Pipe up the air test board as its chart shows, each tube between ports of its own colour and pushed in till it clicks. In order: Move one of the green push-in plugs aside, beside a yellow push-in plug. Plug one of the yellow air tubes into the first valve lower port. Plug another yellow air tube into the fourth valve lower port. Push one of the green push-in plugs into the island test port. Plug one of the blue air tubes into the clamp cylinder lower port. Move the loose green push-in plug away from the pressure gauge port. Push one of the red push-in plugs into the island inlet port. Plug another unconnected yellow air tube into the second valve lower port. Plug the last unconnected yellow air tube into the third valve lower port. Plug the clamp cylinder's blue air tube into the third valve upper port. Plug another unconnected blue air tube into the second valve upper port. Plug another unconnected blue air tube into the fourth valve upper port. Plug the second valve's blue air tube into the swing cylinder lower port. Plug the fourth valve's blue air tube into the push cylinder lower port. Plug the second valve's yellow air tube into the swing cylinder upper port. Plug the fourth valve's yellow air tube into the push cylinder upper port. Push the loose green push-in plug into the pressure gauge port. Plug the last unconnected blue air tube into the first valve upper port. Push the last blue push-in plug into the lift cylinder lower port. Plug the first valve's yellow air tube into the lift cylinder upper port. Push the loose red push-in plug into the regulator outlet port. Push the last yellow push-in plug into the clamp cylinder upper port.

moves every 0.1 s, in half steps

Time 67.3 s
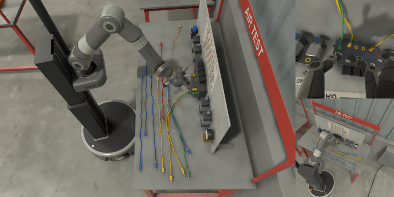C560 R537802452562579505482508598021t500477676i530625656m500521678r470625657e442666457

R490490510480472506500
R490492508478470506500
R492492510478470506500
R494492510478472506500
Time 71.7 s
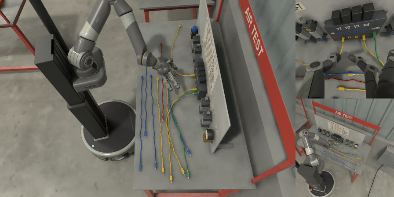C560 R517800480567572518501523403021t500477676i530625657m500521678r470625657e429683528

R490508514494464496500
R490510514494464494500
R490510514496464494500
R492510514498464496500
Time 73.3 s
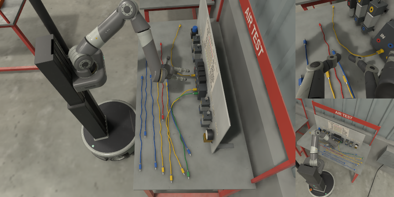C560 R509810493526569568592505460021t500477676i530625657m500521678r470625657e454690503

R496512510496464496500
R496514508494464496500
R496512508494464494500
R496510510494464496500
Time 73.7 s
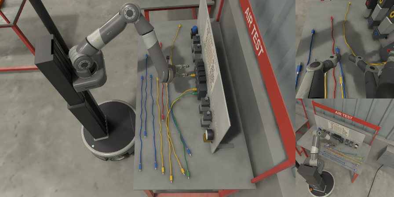C560 R508813495509571570599500487021t500477676i530625657m500521678r470625657e457693500

R498512510492466496500
R498514510492466496500e506516508
R494518512492466496500
R492524516494470498500
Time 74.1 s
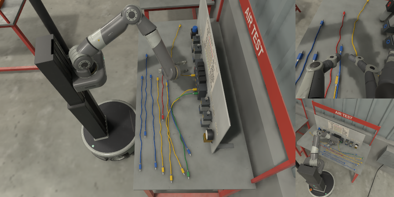C560 R506817497493575566599497514021t500477676i530625657m500521678r470625657e459696500

R490530518494476502500
R488534516496486504500
R488534516500494504500
R492520508
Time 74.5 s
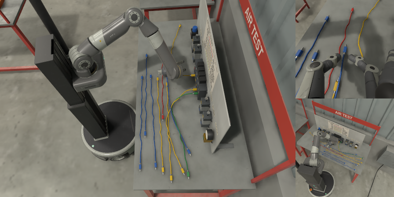C560 R504824501485576564597500524021t500477676i530625657m500521678r470625657e461701502

hold
R500500500
hold
R500502504
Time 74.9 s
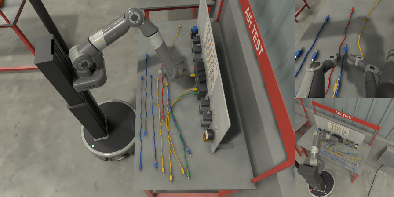C560 R504824501485576564597500523021t500477676i530625657m500521678r470625657e461702502

R500508514
R498516526500502502500
R498526532e498522526
R498532532
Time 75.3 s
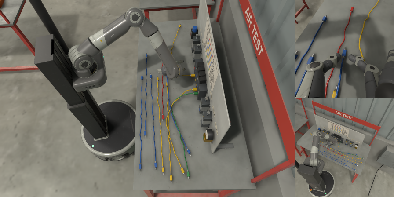C560 R504828507485575564597501523021t500477676i530625657m500521678r470625657e461705505

R500528526500502498500
R500520516
R504510506
R512504502
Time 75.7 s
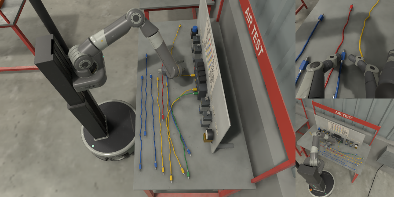C560 R504832510486575564598500522021t500477676i530625657m500521678r470625657e461708508

R514502502
R510502502
R504506500
R502510500
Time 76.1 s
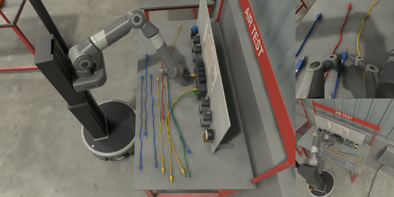C560 R506834510486576564598500522021t500477676i530625657m500521678r470625657e462710507

R500510500
R500510500
hold
hold
Rt500504500m500494500
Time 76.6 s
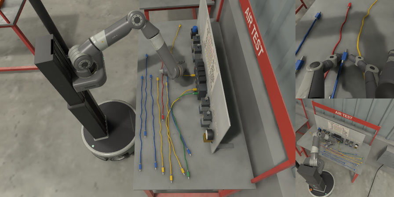C560 R506834510486575564598500522021t500477676i530625657m500521678r470625657e462711507

hold
Rm500494500
Rt500505500m500494500
Rt500505500m500494500
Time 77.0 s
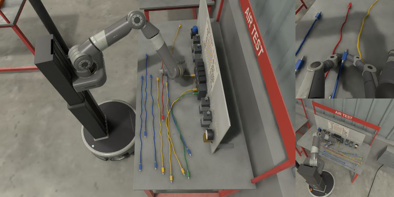C560 R506834510485575564598500522014t500478676i530625657m500515679r470625657e462711507

Rt500506498i500499501m500491496r500499501
Rt500517492i500496504m500475486r500496503
Rt500528486i500493506m500461475r500492506
Rt500531484i500491508m500458473r500492506
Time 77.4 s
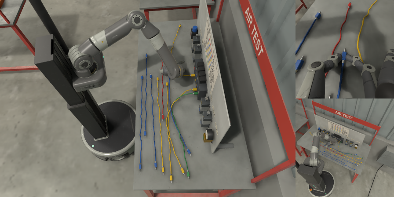C560 R506834510486575564598500522007t500481675i530621661m500512677r470623658e462711507

R498506500i500491507m500458473r500492506
Ri500493505r500492506
Rt500528486i500494504
Ri500494504r500492506
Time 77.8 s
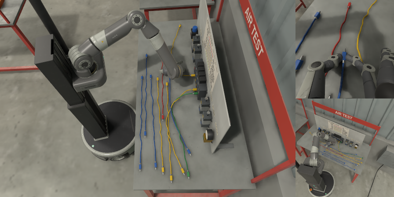C560 R506834510487576564598499522007t500482674i530611668m500512677r470620660e462710507

Ri500494504
Ri500513490r500509492
Ri500513490r500511490
Ri500512491
